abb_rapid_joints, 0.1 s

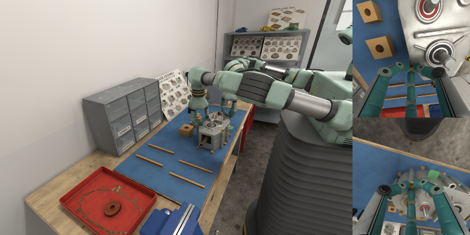R joints 101 25 -88 105 -117 115 159, 459 -77 133, 0 1 -100, 45 89 1, 10, tips 0 -12 147, 13 7 148, -10 7 147. L joints 109 8 -113 60 -95 101 -158, 607 59 133, 0 0 -100, -99 -12 0, 10, tips 0 14 147, 12 -5 146, -11 -6 146. Torso joints 355. Base. Camera 461 789 567, 30 -83 -47, -95 -31 -6
T_ROB_R: MoveAbsJ [101.0,25.3,-87.6,104.9,-117.0,115.0,159.1], vmax, fine, tool0;
T_ROB_R: g_MoveTo 9.7;
T_ROB_R: Set_thumb [0.0,-11.6,146.5];
T_ROB_R: Set_index [13.1,6.8,148.1];
T_ROB_R: Set_middle [-10.4,6.5,146.5];
T_ROB_L: MoveAbsJ [109.4,8.1,-112.6,59.7,-94.9,100.6,-158.1], vmax, fine, tool0;
T_ROB_L: g_MoveTo 9.9;
T_ROB_L: Set_thumb [0.0,13.6,147.5];
T_ROB_L: Set_index [11.7,-5.4,146.5];
T_ROB_L: Set_middle [-10.7,-6.1,146.1];
Set_torso [354.8];
Set_base [0.0,0.0,0.0];

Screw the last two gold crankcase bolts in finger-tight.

T_ROB_R: MoveAbsJ [103.8,25.1,-91.6,104.9,-113.2,110.8,126.2], vmax, fine, tool0;
T_ROB_R: g_MoveTo 18.5;
T_ROB_R: Set_thumb [0.0,-17.1,146.5];
T_ROB_R: Set_index [17.0,9.2,147.5];
T_ROB_R: Set_middle [-15.0,9.1,146.5];
T_ROB_L: MoveAbsJ [109.1,8.0,-112.0,59.5,-95.5,101.2,-124.1], vmax, fine, tool0;
T_ROB_L: g_MoveTo 18.5;
T_ROB_L: Set_thumb [0.0,18.1,147.0];
T_ROB_L: Set_index [15.8,-8.4,146.5];
T_ROB_L: Set_middle [-14.8,-9.2,146.1];
Set_base [0.0,0.1,0.0];
